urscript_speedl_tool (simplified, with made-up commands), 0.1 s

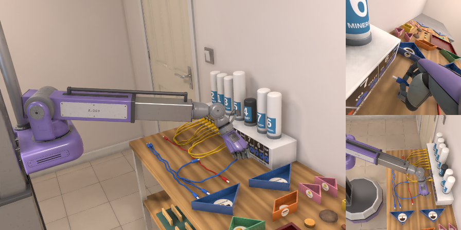R 219 731 1231, 19 95 23, 42 13 -90, 0, tips 17 37 105, 19 57 103, 7 32 69, -8 28 64, -17 31 56. Base. Camera 767, -4 38 92, 99 11 0

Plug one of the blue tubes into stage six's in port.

speedl(in_tool([0.013, 0.001, 0.014, 0.00, 0.00, 0.00]), a=5)
rq_move(255)
set_thumb([-0.010, -0.030, 0.040])
set_index([-0.010, 0.030, 0.040])
set_middle([0.000, 0.000, 0.000])
set_ring([0.003, 0.001, -0.013])
set_little([0.000, -0.010, -0.010])
set_base([0.000, 0.000, 0.00])
